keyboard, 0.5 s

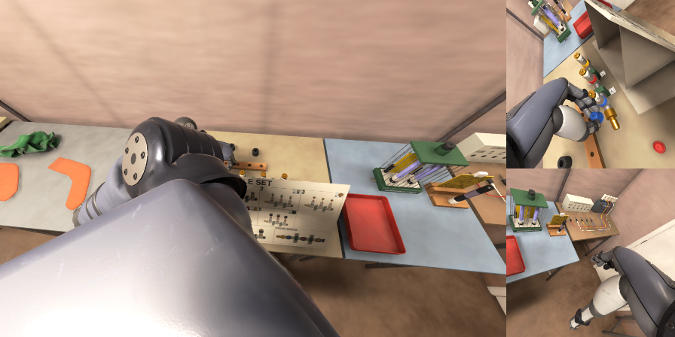R 550 197 -130, 0 100 0, 83 0 55, 96, tips 15 -12 123, 21 106 124, 4 106 125, -13 107 122, -28 104 102. L -114 584 370, 0 100 0, -100 0 8, 9, tips 15 -34 124, 24 -58 126, 7 -57 125, -10 -42 58, -22 -41 53. Base. Head 57 58. Camera 734, 0 85 53, 100 0 0

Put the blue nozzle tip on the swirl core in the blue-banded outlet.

L> d61 r8 s2 e11 x9
